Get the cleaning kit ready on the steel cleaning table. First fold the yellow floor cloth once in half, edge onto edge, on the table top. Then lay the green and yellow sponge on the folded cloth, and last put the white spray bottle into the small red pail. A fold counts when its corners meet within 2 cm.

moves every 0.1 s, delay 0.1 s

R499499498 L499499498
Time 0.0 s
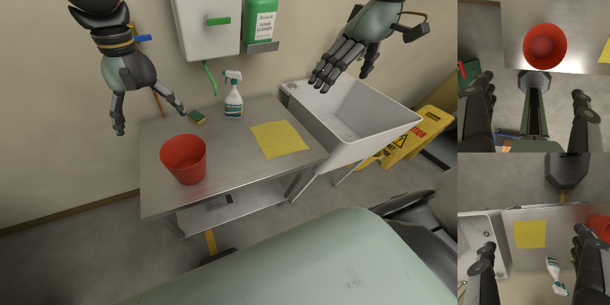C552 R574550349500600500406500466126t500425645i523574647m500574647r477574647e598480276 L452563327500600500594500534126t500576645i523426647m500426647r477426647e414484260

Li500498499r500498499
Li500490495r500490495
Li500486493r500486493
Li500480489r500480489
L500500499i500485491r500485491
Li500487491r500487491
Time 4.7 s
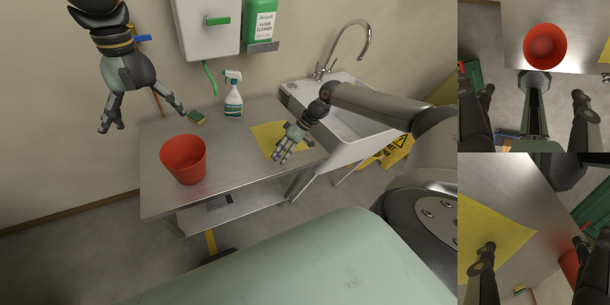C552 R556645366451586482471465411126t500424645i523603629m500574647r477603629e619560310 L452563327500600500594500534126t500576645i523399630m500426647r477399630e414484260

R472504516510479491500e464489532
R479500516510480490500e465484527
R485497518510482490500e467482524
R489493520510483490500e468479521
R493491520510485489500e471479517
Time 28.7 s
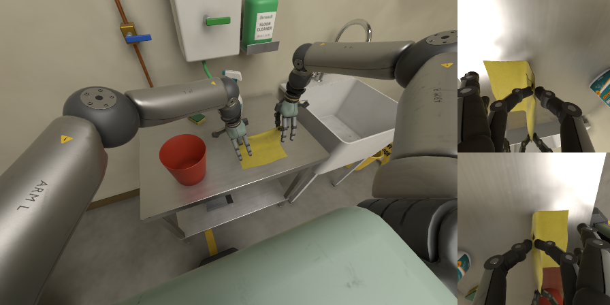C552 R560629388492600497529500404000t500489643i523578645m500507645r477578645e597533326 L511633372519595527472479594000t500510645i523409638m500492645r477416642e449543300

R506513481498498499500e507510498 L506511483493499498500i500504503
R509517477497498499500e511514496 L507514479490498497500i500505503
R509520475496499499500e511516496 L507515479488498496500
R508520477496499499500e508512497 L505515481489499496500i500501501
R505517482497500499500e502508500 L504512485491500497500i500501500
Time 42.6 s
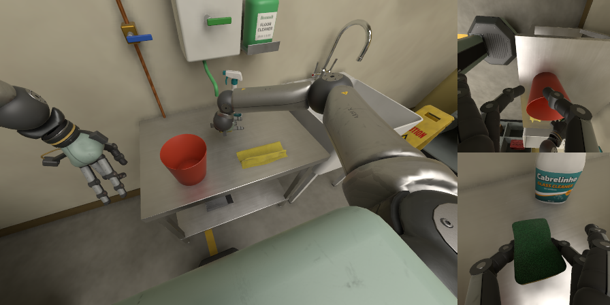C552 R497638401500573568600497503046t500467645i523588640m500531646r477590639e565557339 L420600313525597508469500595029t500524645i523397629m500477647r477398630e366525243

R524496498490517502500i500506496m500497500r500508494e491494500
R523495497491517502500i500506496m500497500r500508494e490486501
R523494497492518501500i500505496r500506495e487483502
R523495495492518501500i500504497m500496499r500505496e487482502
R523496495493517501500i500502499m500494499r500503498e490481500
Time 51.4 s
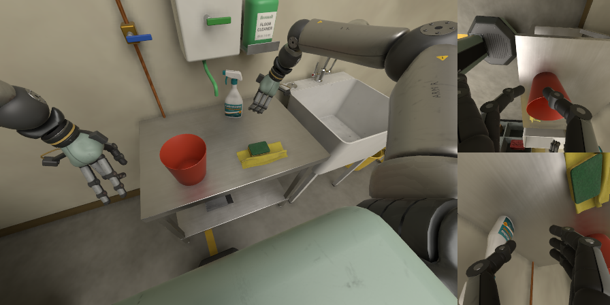C552 R532609408460590514484508402056t500460645i523534647m500534647r477535647e592530329 L420600313525597508469500595029t500524645i523397629m500477647r477398630e366525243

R497487519504505518500t500501500
R497488519504505518500t500505500i500499500m500499500r500499500
R497487519504504518500t500503500i500501500m500501500r500501500
R497488519504504517500i500499500m500499500r500499500
R496488520504505518500i500501500m500501500r500501500
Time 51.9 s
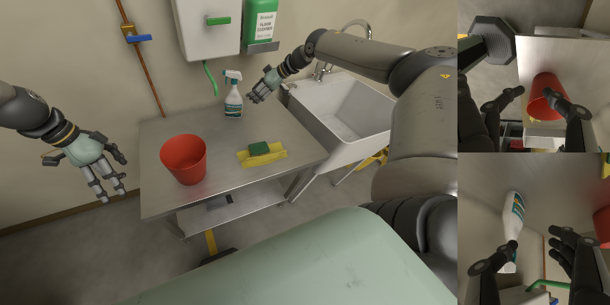C552 R530602419434571524473508404051t500464645i523533646m500533646r477533647e599539326 L420600313525597508468500595029t500524645i523397629m500477647r477398630e366525242

R496488519504505518500
R496487519504505518500
R496487519504505518500
R496488519504504517500
R496488519504504517500
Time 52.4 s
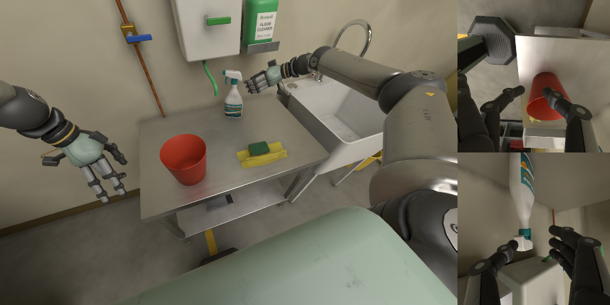C552 R528595431418545535463504407052t500464645i523533646m500534646r477534646e601550326 L420600313525597508468500595029t500524645i523397629m500477647r477398630e365525242

R496489516504504515500
R497493510503503511500
R498495504502502506500
hold
hold
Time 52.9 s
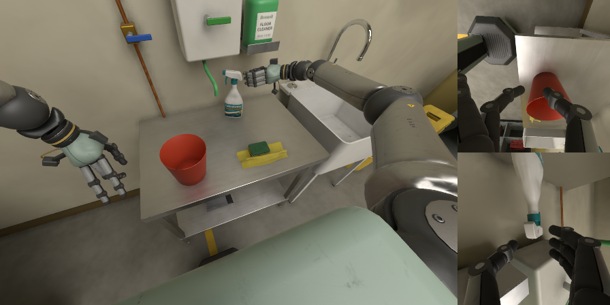C552 R527591437413526541458500409052t500464645i523533646m500534646r477534646e599559327 L420600313525597508469500595029t500524645i523397629m500477647r477398630e366525242

hold
hold
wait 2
R498498498
hold
hold
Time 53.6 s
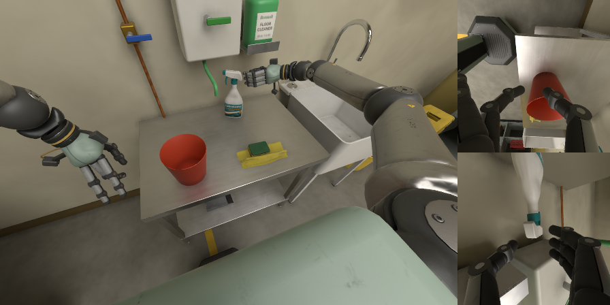C552 R527591437413526541457500410052t500464645i523533646m500534646r477534646e599559327 L420600313525597508468500595029t500524645i523397629m500477647r477398630e366525242

hold
R490502503500499500500
R480505507500498500500t500502500i500499500m500499500r500498500
R472507510500497500500t500503500
R471507511500497500500t500513497i500493499m500493499r500493499
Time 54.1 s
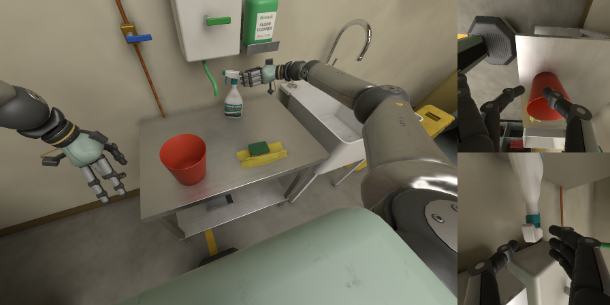C552 R521593440412526539459500409051t500465645i523533646m500533646r477533647e594560330 L419600313525597508468500595029t500524645i523397629m500477647r477398630e365525243

R474506509500498500500t500502500i500498500m500498500r500498500
R479504506t500510498i500495499m500495499r500495499
R486502504t500496501i500501501m500501501r500501501
R491501502
R495500500t500495501
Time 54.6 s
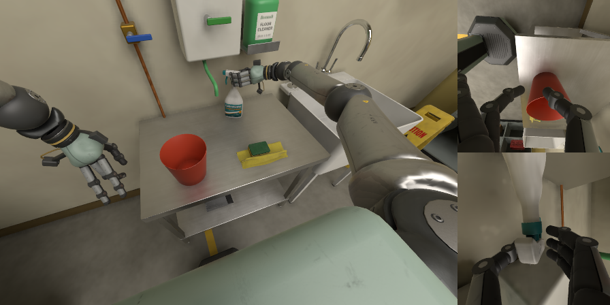C552 R510596445411526537462500408040t500471644i523529646m500530646r477529646e578562336 L420600313525597508469500595029t500524645i523397629m500477647r477398630e366525242

Ri500501500m500501500r500501500
R500499498
Rt500501500i500498500m500498500r500498500
Rt500505500i500495500m500495500r500495500
hold
Rt500505500i500495500m500495500r500495500
Rt500505500i500495500m500495500r500495500
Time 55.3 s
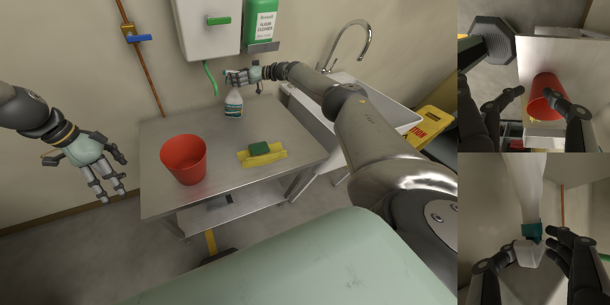C552 R509596445411526537462500408039t500471645i523527647m500527647r477527647e576562336 L420600313525597508468500595029t500524645i523397629m500477647r477398630e366525242

Rt500505500i500495500m500495500r500495500
Rt500505500i500495500m500495500r500495500
Rt500505500i500495500m500495500r500499500
Rt500505500i500495500m500495500
Rt500504500i500499500m500495500
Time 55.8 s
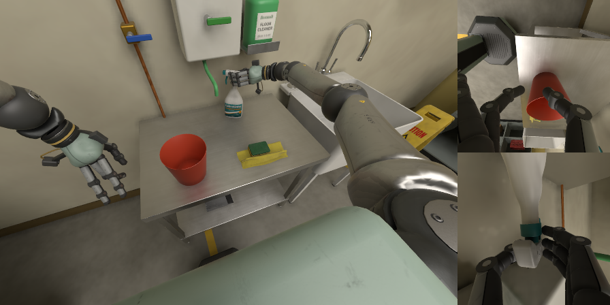C552 R509596445411526537462500408025t500477645i523521647m500521647r477522647e576562336 L420600313525597508468500595029t500524645i523397629m500477647r477398630e366525242

Rt500505499i500496499m500497499r500496499
Rt500516494i500490497m500491497r500490497
R500499498t500526487i500483494m500485494r500484495
Rt500529485i500482493m500483493r500484494
Rt500529485i500480492m500482493r500483494
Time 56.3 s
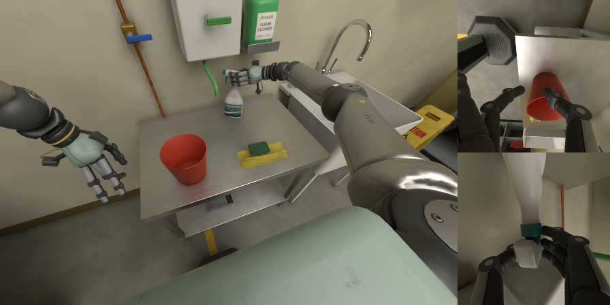C552 R509596445411526537462500408019t500481644i523520647m500518647r477520646e576562336 L420600313525597508469500595029t500524645i523397629m500477647r477398630e366525242

hold
hold
R502493497
R504487494
R509484481500499500500
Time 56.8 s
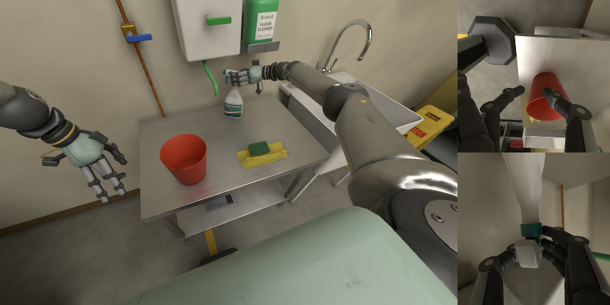C552 R509596445411526537462500408019t500481644i523520647m500518646r477519646e577562336 L420600313525597508469500595029t500524645i523397629m500477647r477398630e366525242

R513484465
R517486453501498500500
R517489449501497500500
R515490449500497500500
R511490451500497501500
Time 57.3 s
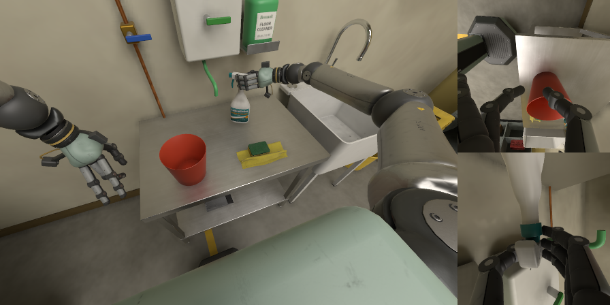C552 R517591425410526535464500407019t500481644i523520647m500518646r477519646e602559324 L420600313525597508468500595029t500524645i523397629m500477647r477398630e365525242

R506485454500496501500
R501480456500495500500
R496474458500494500500
R491470460500493500500
R487465462500493500500
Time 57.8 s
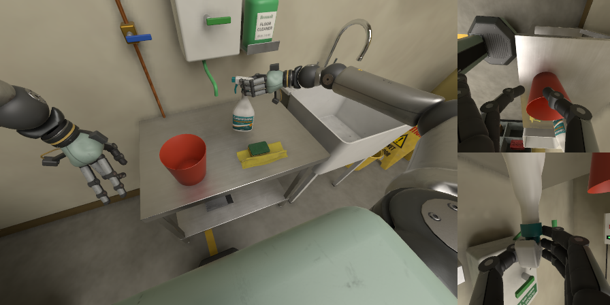C552 R518582401408526528471500404019t500481644i523520647m500518646r477519646e619556310 L420600313525597508469500595029t500524645i523397629m500477647r477398630e365525242

R484463464500492500500
R483463465500492500500
R482462465501492500500
R482462465501493500500
R482464465500493500500
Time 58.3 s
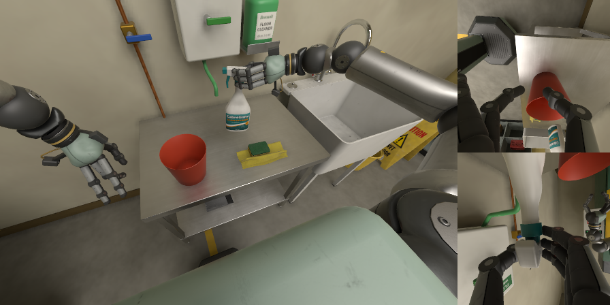C552 R509563382405526515484500401019t500481644i523520647m500518646r477519646e623552306 L420600313525597508469500595029t500524645i523397629m500477647r477398630e366525242

R479469466500493500500
R474473468500493500500
R468480470500493500500t500527486
R464485471500493500500
R460491472500494500500e483494519
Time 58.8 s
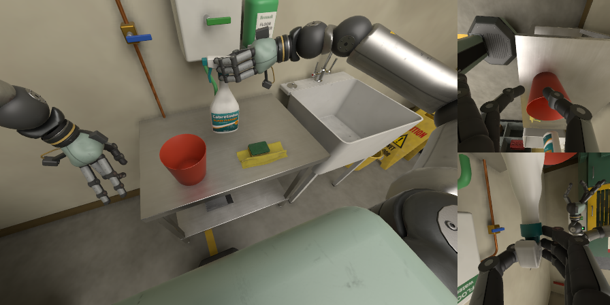C552 R495550365404526503497500400019t500481644i523520647m500518646r477519646e621549309 L420600313525597508469500595029t500524645i523397629m500477647r477398630e365525243

R457494473500494500500
R456497474500494500500
R455498474501494501500
R454498474501495501500
R457498476500495500500
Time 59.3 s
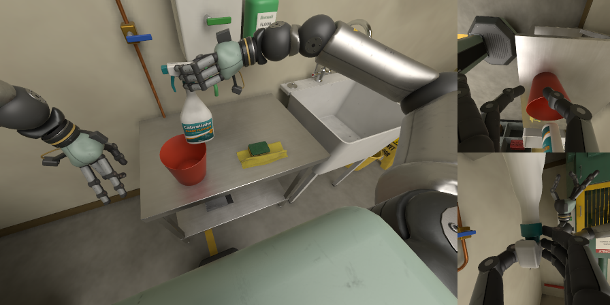C552 R471548351404526492508500400019t500481644i523520647m500518646r477519646e609548320 L420600313525597508468500595029t500524645i523397629m500477647r477398630e366525242

R468498481500496500500
R480498487500498500500
R493497494e493495504
R500497497
hold
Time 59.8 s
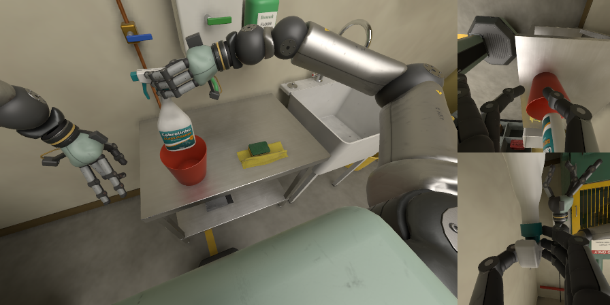C552 R458548344404526487513499401019t500481644i523520647m500518646r477519646e598547328 L420600313525597508469500595029t500524645i523397629m500477647r477398630e366525242

hold
hold
hold
R501497499
R502497499
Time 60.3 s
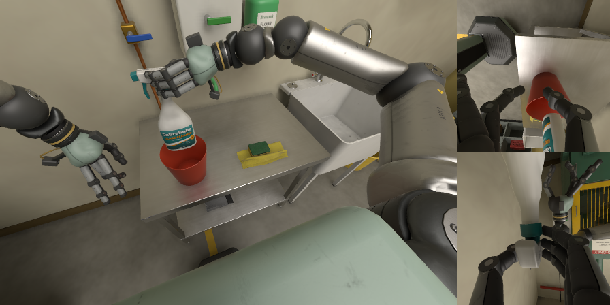C552 R458548344404526487513500401019t500481644i523520647m500518646r477519646e598546328 L420600313525597508468500595029t500524645i523397629m500477647r477398630e366525242

hold
hold
hold
R500507498
R500517498
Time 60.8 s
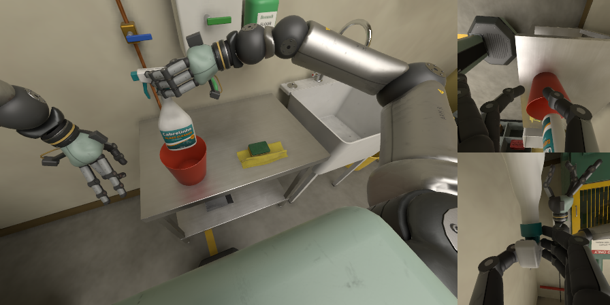C552 R458548345404526487513500401019t500481644i523520647m500518646r477519646e599546328 L420600313525597508469500595029t500524645i523397629m500477647r477398630e366525242

R499529497
R499536496
R499541497
R500541498t500527487i500479491
R500542498
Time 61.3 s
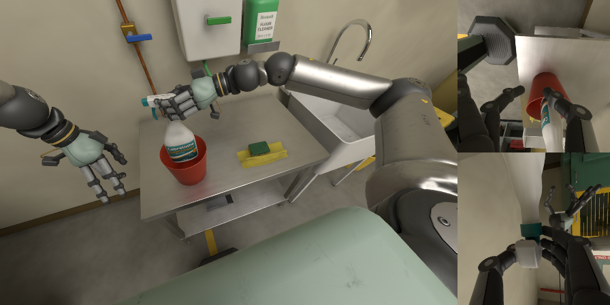C552 R457568344404526487513500401019t500481644i523520647m500518646r477519646e599554327 L420600313525597508468500595029t500524645i523397629m500477647r477398630e366525242

R501542498e498514500
R501540498
R501538498
R501528497
R501516498
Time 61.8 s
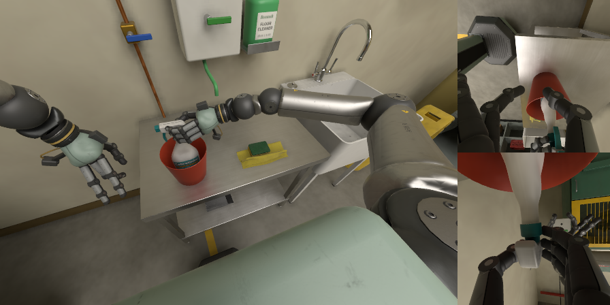C552 R457591344404526488513499401019t500481644i523519647m500518646r477519646e599563327 L420600313525597508469500595029t500524645i523397629m500477647r477398630e366525242

R501508499
R501506499
hold
hold
R500500498t500520491i500484494m500486495r500488496
R501500499t500507498i500494499m500495499r500496499
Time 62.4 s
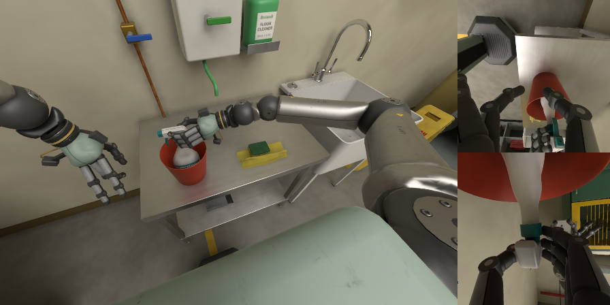C552 R457595344404526488513500401019t500481644i523519647m500518646r477519646e598566326 L420600313525597508468500595029t500524645i523397629m500477647r477398630e366525243

R506499500t500499500i500501500m500501500r500501500
R512497502
R520494504m500501500r500501500
R527491506t500500499i500500499m500501500r500501500
R532487509t500498500i500502500m500503500r500503500
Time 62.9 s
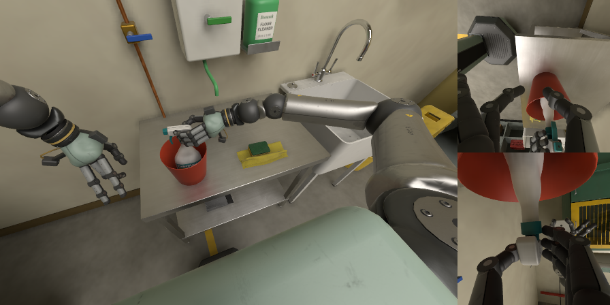C552 R463594346404526488513500401023t500479644i523522647m500520647r477521647e602565324 L420600313525596508469500595029t500524645i523397629m500477647r477398630e366525243

R536485510t500493500i500507499m500507500r500506500
R538484510t500489501i500510500m500510500r500509500
R538484510t500487501i500511500m500512500r500511500
R529487507t500486501i500511500m500512500r500512500
R519491505t500489500i500509500m500510500r500510500e508491494
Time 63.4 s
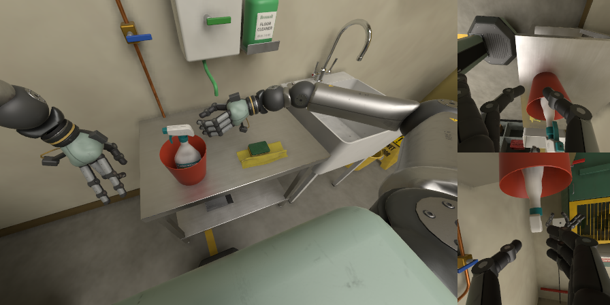C552 R483586351404526488512500401045t500468645i523532647m500531647r477531647e615560315 L420600313525597508469500595029t500524645i523397629m500477647r477398630e366525243

R508495502r500506500e503494497
hold
hold
hold
hold
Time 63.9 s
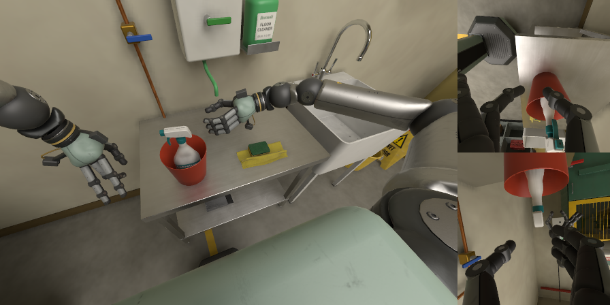C552 R486584352404526488513500401061t500460645i523539647m500539647r477538647e617558313 L420600313525597508469500595029t500524645i523397629m500477647r477398630e366525243

hold
hold
hold
hold
hold
